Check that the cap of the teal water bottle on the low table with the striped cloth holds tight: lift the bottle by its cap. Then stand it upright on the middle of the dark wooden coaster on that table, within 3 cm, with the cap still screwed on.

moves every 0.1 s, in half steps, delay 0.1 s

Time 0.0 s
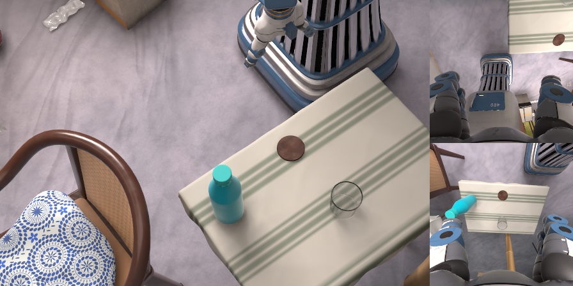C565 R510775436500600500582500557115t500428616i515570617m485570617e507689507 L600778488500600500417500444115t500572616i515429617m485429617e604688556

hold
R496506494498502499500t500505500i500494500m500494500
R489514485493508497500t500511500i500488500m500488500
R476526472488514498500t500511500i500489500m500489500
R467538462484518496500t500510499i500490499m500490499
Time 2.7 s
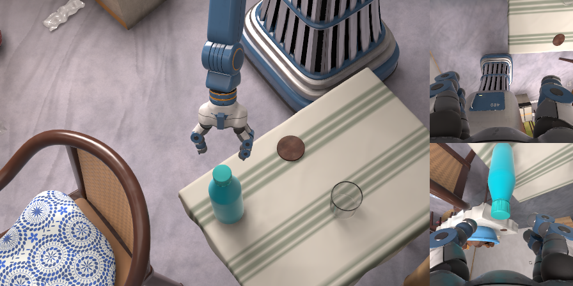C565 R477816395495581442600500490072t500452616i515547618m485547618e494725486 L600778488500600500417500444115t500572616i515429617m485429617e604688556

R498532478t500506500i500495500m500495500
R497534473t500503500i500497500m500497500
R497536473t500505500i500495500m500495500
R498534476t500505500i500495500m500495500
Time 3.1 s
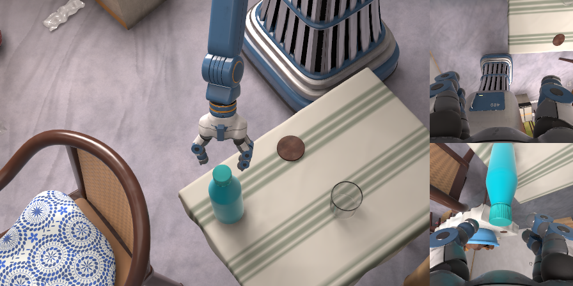C565 R477823390495581442600500490066t500456616i515544617m485544617e495734483 L600778488500600500417500444115t500572616i515429617m485429617e604688556

R499528480t500505500i500495500m500495500
R499518487t500505500i500495500m500495500
R498510493i500497500m500497500
R500504496t500510498i500492499m500492499
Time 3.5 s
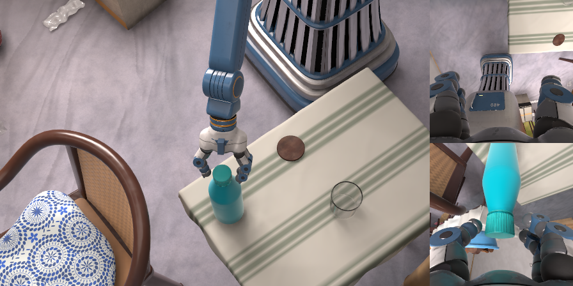C565 R477829386495581442600500490056t500460616i515539617m485539617e496744481 L600778488500600500417500444115t500572616i515429617m485429617e604688556

Rt500503500i500498500m500498500
Rt500499500
Rt500499500i500498500m500498500
Ri500495500m500495500
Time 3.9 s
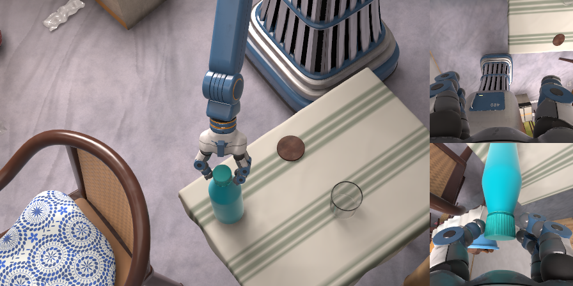C565 R477830385495581442600500490048t500465616i515535617m485535617e496746481 L600778488500600500417500444115t500572616i515429617m485429617e604688556

hold
Ri500495500m500495500
Ri500495500m500495500
Ri500495500m500495500
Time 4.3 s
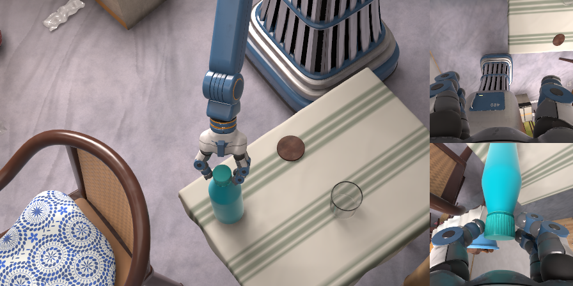C565 R477830385495581442600500490044t500465615i515531617m485531617e496746481 L600778488500600500417500444115t500572616i515429617m485429617e604688556

Ri500495500m500495500
Ri500495500m500495500
Ri500495500m500495500
Ri500499500m500499500
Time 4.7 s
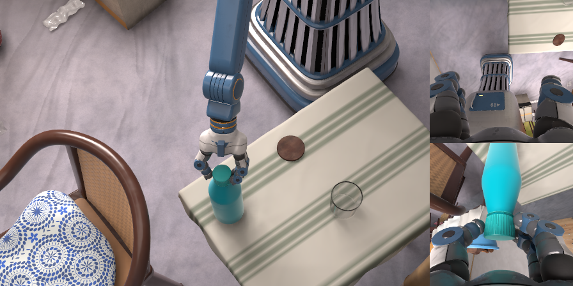C565 R477830385495581442600500490039t500465615i515526617m485526617e496746481 L600778488500600500417500444115t500572616i515429617m485429617e604688556

Rt500510497i500493497m500493497
Rt500520493i500486493m500486493
Rt500524489i500482490m500482490
hold
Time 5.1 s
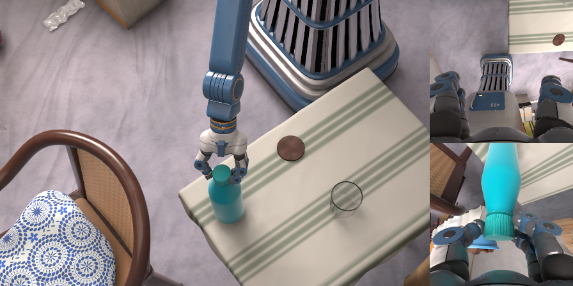C565 R477830385495581442600500490035t500467615i515524617m484524617e496746481 L600778488500600500417500444115t500572616i515429617m485429617e604688556

Rt500522489i499480489m501480489
hold
hold
Rm501481490
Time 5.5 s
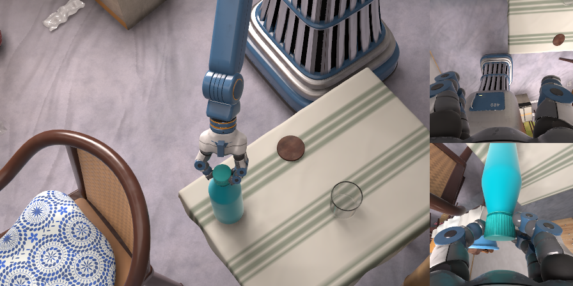C565 R477830385495581442600500490033t500468615i516524617m484524617e496746481 L600778488500600500417500444115t500572616i515429617m485429617e604688556

hold
R499496502
hold
hold
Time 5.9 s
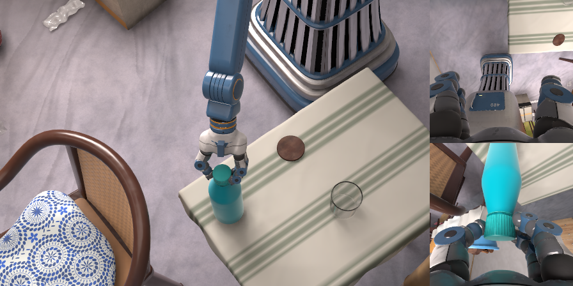C565 R477830385495581442600500490033t500468615i516524617m484524617e496746481 L600778488500600500417500444115t500572616i515429617m485429617e604688556

hold
R500490500
R499482502
R500470500
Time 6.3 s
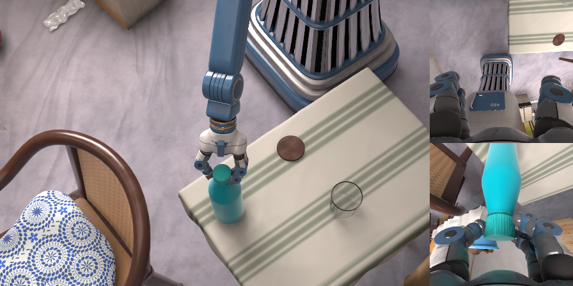C565 R477830385495581442600499490033t500468615i516524617m484524617e496745481 L600778488500600500417500444115t500572616i515429617m485429617e604688556

R500458500
R499446502
R499442502i495482490m503481489
R499446502
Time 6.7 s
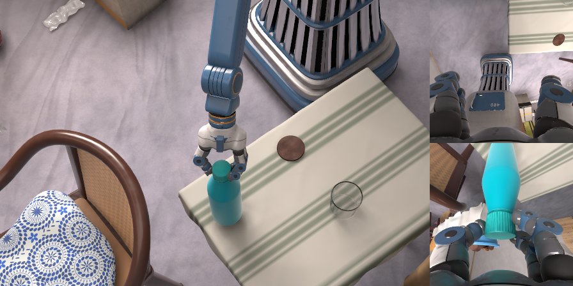C565 R477822385495581442600499490032t500469615i519522616m482523617e496739482 L600778488500600500417500444115t500572616i515429617m485429617e604688556

R499456502i490482491m507482490
R499468502t500520490i487482490m508484491
R499480502i486481490m510485491
R501488503i485481489
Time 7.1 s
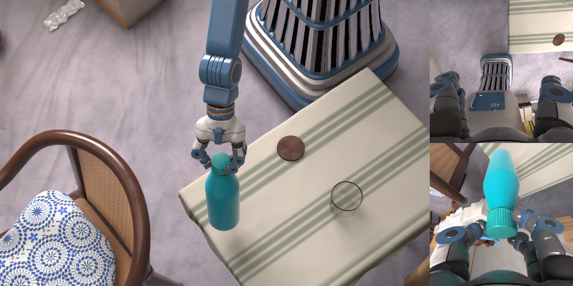C565 R476813385495581442600500490029t500470614i523523616m480521616e496732483 L600778488500600500417500444115t500572616i515429617m485429617e604688556

R500492500497500501500
R500494500i483481489m512484491
hold
Ri482481489m513484491
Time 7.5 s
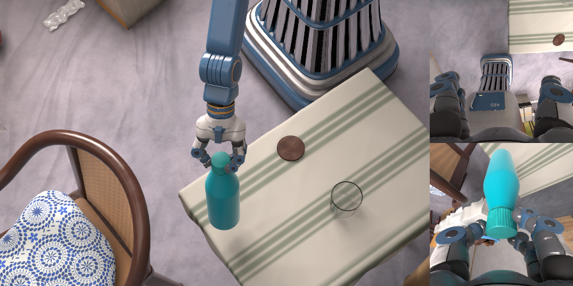C565 R477812385494581442600500490029t500470614i522523616m481521616e496732483 L600778488500600500417500444115t500572616i515429617m485429617e604688556

hold
Ri480481488m514484490
hold
Ri479481487m516484489
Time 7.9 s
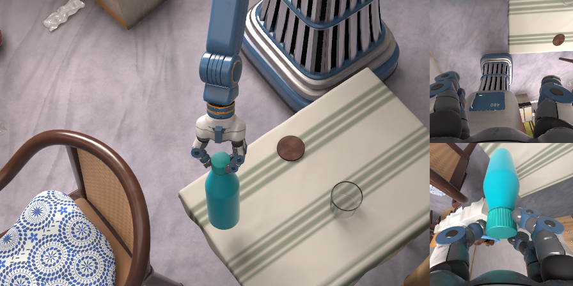C565 R477812385494581442600500490029t500470614i522523616m481521616e496732483 L600778488500600500417500444115t500572616i515429617m485429617e604688556

hold
R502496505i477481487m517484489
R512496513
R523496524500500500500
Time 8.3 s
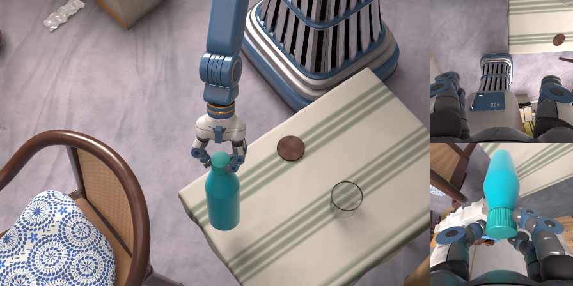C565 R477812385494581442600500490029t500470614i522523616m481521616e496731483 L600778488500600500417500444115t500572616i515429617m485429617e604688556

R535498537503500499500i475481486m519484488
R548498548505500498500
R558500560505500498500
R565500565507500498500i474481485m520484488
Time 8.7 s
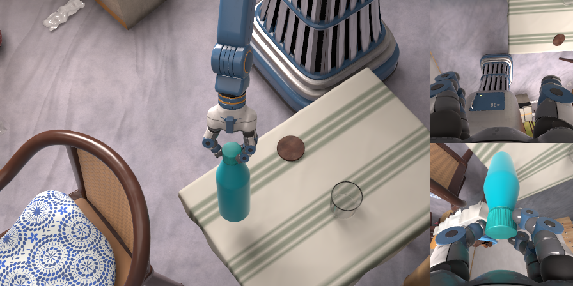C565 R484813393495582444600499490029t500470614i522523616m481521616e499723485 L600778488500600500417500444115t500572616i515429617m485429617e604688556

R566500568507500498500
R568500568507500498500
R566500568507500498500m521484487
R566502568507500498500
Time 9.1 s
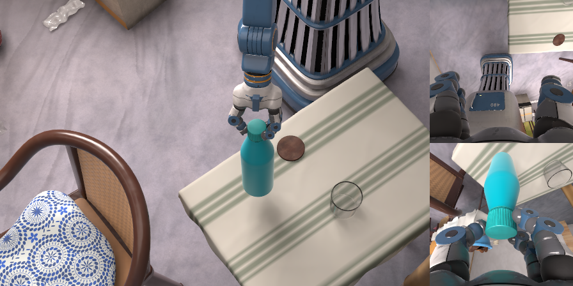C565 R499814407496585448600498490029t500470614i522523616m482521616e507711489 L600778488500600500417500444115t500572616i515429617m485429617e604688556

R566506568507500498500m522484487
R562512562505500498500
R553524552505500498500
R538532540504500500500
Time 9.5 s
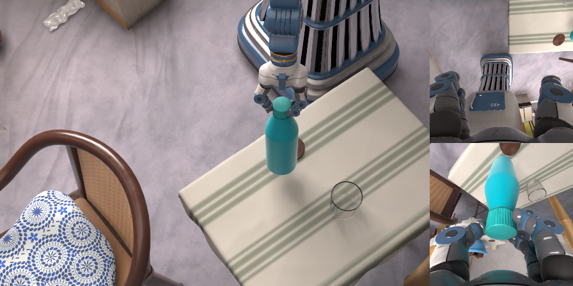C565 R513816421497588452599497490030t500470614i522523616m483521616e517704491 L600778488500600500417500444115t500572616i515429617m485429617e604688556

R524534526504500500500
R514530514503500499500
R505526508503500499500
R500516504
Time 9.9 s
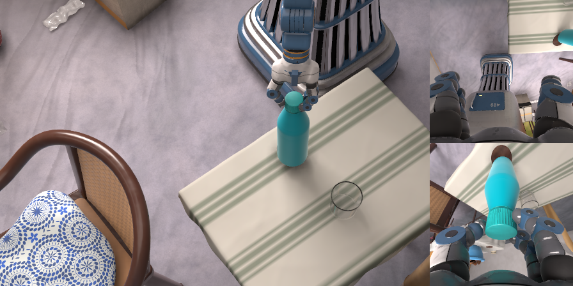C565 R520824428498590456599497490030t500470614i522523616m484521616e522707489 L600778488500600500417500444115t500572616i515429617m485429617e604688556

R501510503
R502504501
hold
hold
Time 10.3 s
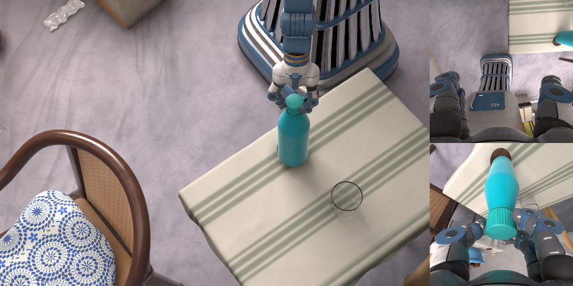C565 R520827428498590456599497490030t500470614i522523616m484521616e522709488 L600778488500600500417500444115t500572616i515429617m485429617e604688556

R500496500
R499490502502500501500
R500480500502500501500
R500470500504500500500
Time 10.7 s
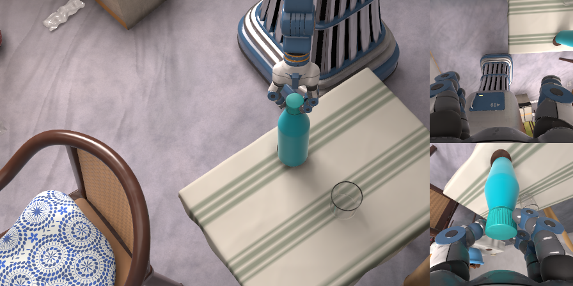C565 R520826428498590457599498490030t500470614i522523616m484521616e522709488 L600778488500600500417500444115t500572616i515429617m485429617e604688556

R500476500504500500500
R500490500504500501500
R500504500504500501500
R502510501504500501500
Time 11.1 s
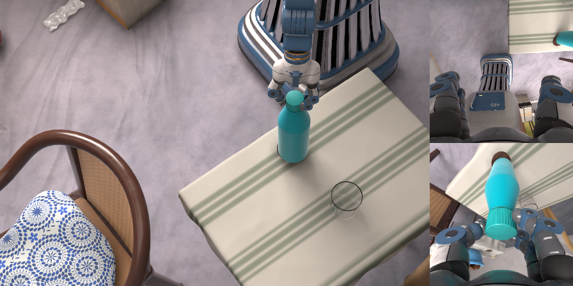C565 R520823428498592460599498490030t500470614i522523616m484521616e523706489 L600778488500600500417500444115t500572616i515429617m485429617e604688556

R501510503
R499506502
R499504502500498500500
R499504502
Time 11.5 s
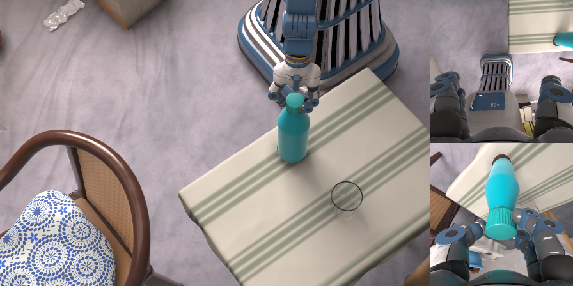C565 R520825428497592462599499490030t500470614i522523616m484521616e524709488 L600778488500600500417500444115t500572616i515429617m485429617e604688556

hold
hold
hold
R499498502
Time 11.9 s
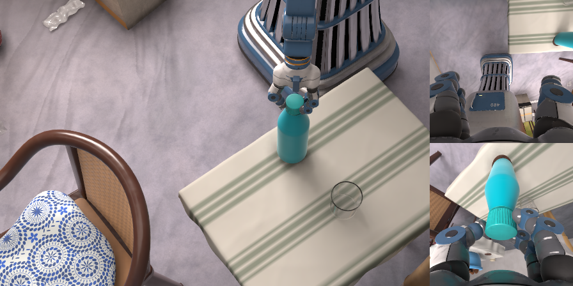C565 R520827428497593462600499491030t500470614i522523616m484521616e524709488 L600778488500600500417500444115t500572616i515429617m485429617e604688556

R499502502
R501504503
R499496502
hold
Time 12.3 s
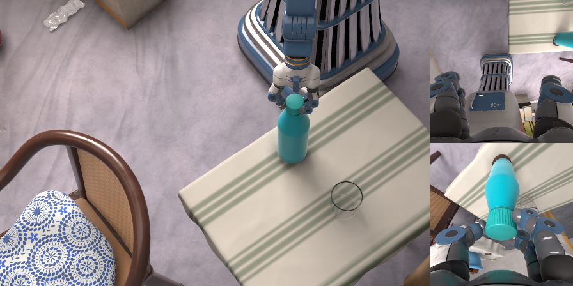C565 R520827428497592462600499491029t500470614i521523616m484521616e524710487 L600778488500600500417500444115t500572616i515429617m485429617e604688556

Rt501520490m520484488
hold
hold
hold
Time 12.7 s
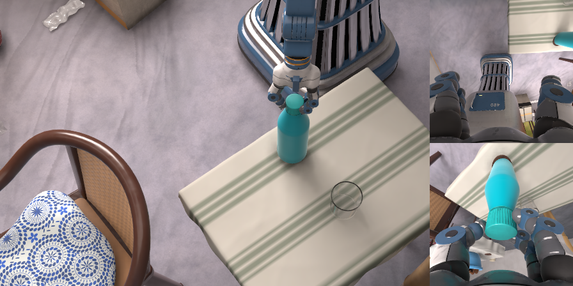C565 R520827428497593462600499491030t500470614i522523616m484521616e524709488 L600778488500600500417500444115t500572616i515429617m485429617e604688556

hold
R501498496502500501500
R504498491506500500500
R504498489506500500500
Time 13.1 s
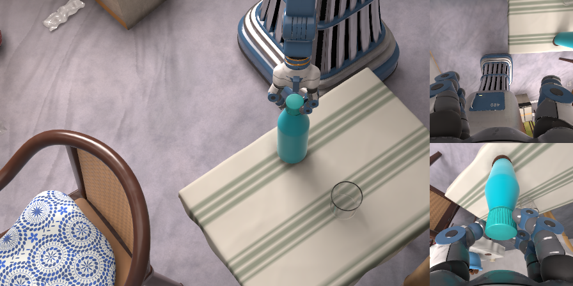C565 R520827427497593463600499491030t500470614i522523616m484521616e524710487 L600778488500600500417500444115t500572616i515429617m485429617e604688556

R504500489504500501500
hold
R500498500t501520490m519484489
hold
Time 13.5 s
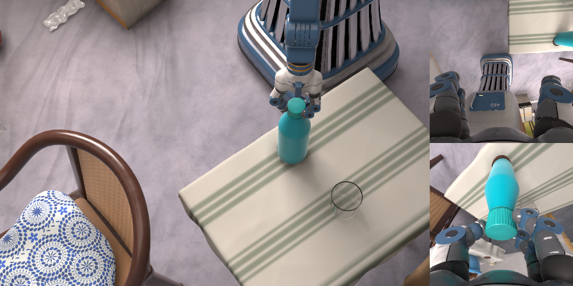C565 R521827425497594466600500491030t500470614i522523616m484521616e526711486 L600778488500600500417500444115t500572616i515429617m485429617e604688556

hold
R499496502
hold
hold
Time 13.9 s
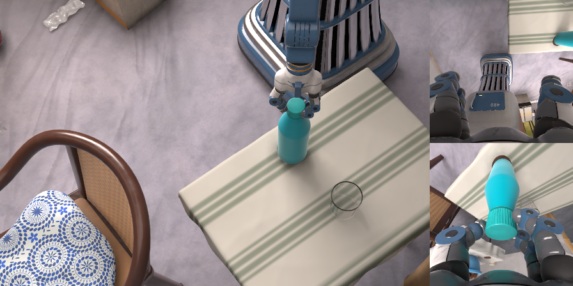C565 R521827425497594466600500491030t500470614i522523616m484521616e525711486 L600778488500600500417500444115t500572616i515429617m485429617e604688556

hold
R500500500t501517492i479481487m514485490
Rt500507498i491490496m505493497
Rt500499500i501500500m501500500
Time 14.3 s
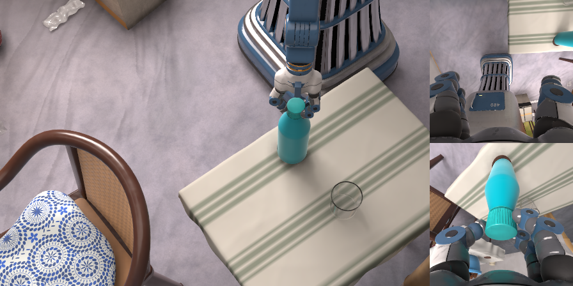C565 R521827425497594466600500491030t500470614i521523616m483521616e525711486 L600778488500600500417500444115t500572616i515429617m485429617e604688556

Rt500499500i500501500m501501500
Rt500499500i499502500m502502500
Rt500499500i498503500m502502500
Rt500496500i498506500m502505500
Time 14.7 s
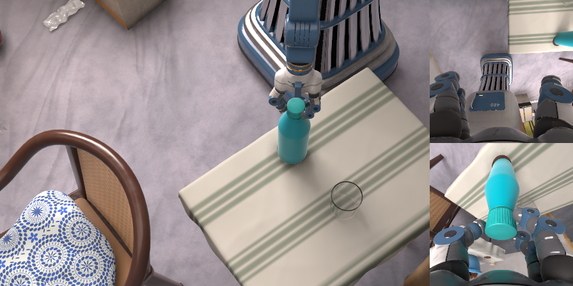C565 R521827425497594466600500491033t500468615i523524617m482523616e525711486 L600778488500600500417500444115t500572616i515429617m485429617e604688556

Rt500488500i495516500m503517500
Rt500487500i494516500m502519500
Rt500492501i495511501m501513501
Rt500498501
